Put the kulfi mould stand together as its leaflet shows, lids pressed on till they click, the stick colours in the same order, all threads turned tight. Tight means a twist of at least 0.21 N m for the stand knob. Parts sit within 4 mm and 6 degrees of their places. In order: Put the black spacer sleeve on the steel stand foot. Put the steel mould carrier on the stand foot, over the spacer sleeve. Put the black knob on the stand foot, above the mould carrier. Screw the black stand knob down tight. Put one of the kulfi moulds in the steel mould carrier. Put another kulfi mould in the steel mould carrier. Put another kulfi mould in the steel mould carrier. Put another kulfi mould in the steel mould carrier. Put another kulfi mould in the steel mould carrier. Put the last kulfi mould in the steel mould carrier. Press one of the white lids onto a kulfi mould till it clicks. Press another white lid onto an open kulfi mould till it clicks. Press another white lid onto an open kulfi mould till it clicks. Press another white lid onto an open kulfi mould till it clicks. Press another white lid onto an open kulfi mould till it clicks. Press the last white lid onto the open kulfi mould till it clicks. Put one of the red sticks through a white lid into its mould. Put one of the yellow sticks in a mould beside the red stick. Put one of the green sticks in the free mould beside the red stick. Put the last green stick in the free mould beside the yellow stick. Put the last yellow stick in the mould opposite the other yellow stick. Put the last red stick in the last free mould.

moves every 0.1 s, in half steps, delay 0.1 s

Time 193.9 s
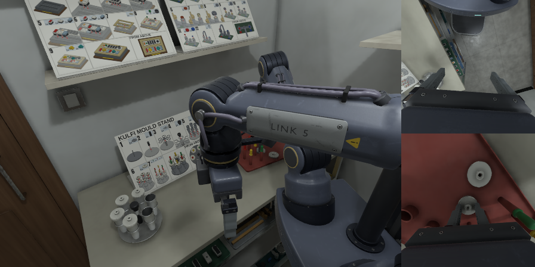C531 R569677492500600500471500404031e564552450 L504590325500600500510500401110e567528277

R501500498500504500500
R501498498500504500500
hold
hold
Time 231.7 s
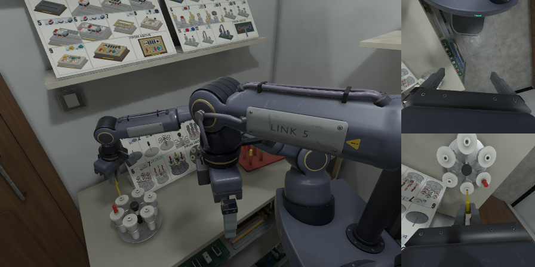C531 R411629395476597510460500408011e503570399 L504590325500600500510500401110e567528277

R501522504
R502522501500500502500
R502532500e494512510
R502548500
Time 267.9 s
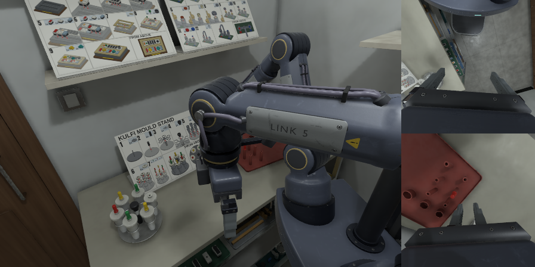C531 R538649472499600500461499408024e567534426 L504590325500600500510500401110e567528278

R525502519
hold
R501498498
R501498498500500498500
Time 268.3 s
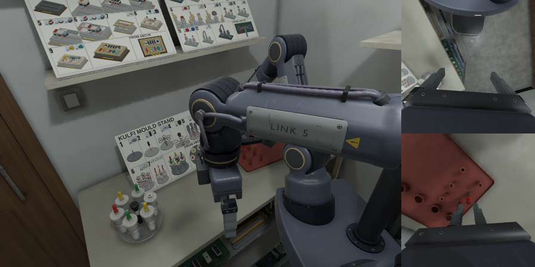C531 R545651478499600500461500408024e567535429 L504590325500600500510500401110e567528277

hold
hold
R502512500
R501526498
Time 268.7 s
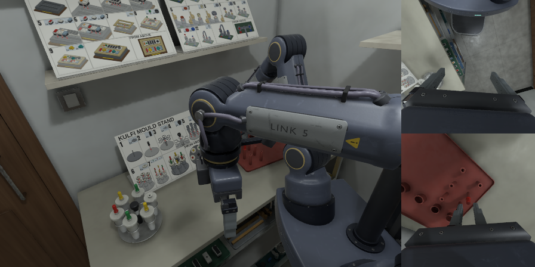C531 R545651478500600500461500408024e567535429 L504590325500600500510500401110e567528278

R501538498
R501538498
R503534497500498502500
R503526497500496502500
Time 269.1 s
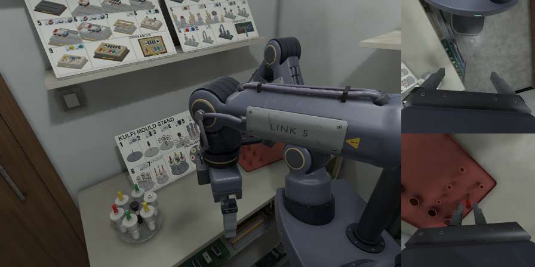C531 R545658478500600500461500408024e564538433 L504590325500600500510500401110e567528278

R502514500
R500506500502498500476
R502500500502502500500
R503500497500504500500
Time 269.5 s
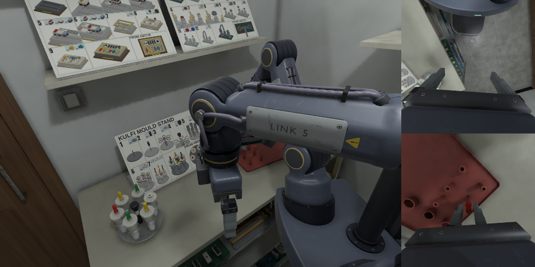C531 R545662478500600500463500407024e563540435 L504590325500600500510500401110e567528278

R501498498500504500500
hold
hold
R503494497
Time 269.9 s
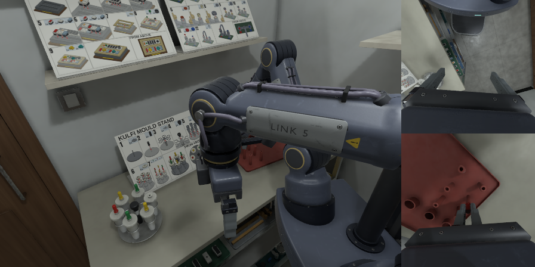C531 R545662478500600500461500408011e562540435 L504590325500600500510500401110e567528278

R503478497
R501454498
R502414500
R497384495
